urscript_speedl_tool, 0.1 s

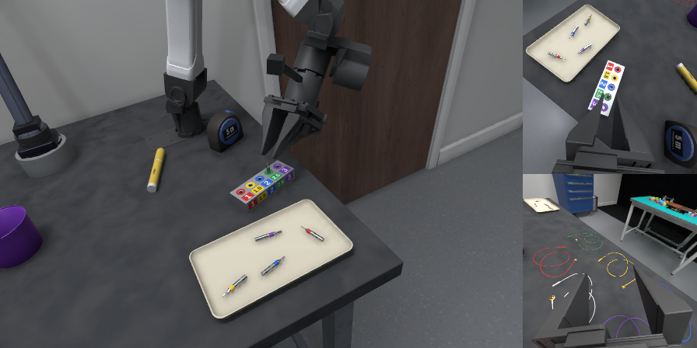R -647 254 118, 85 35 -39, -27 -35 -90, 75. L -26 312 456, -40 74 -54, -81 -1 59, 20. Camera 372, -8 62 78, 99 13 0

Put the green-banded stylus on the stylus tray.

speedl(in_tool([0.000, 0.000, 0.000, 0.00, 0.00, 0.00]), a=5) # right
rq_move(0) # right
speedl(in_tool([-0.029, -0.009, 0.053, 0.05, -0.03, 0.04]), a=5) # left
rq_move(187) # left
